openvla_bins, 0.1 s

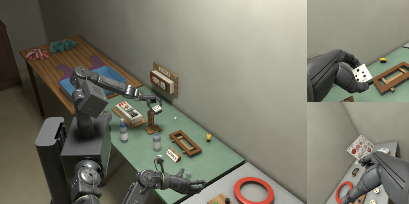R 153 290 1301, 60 -11 79, 75 42 -51, 81, tips 13 -10 103, 18 89 104, 3 90 105, -11 90 102, -24 88 86. L 21 36 2014, 47 83 31, -83 53 -18, 40, tips 13 -12 105, 20 -64 105, 5 -64 105, -8 -36 47, -18 -35 43. Base. Camera 1378, -4 -83 -56

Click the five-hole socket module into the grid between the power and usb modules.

128 128 128 128 128 128 255 128 128 128 128 128 128 128 128 128 128 128 128 128 128 128 115 119 139 127 126 130 79 128 128 128 128 128 128 128 128 128 128 128 128 128 128 128 128 128 128
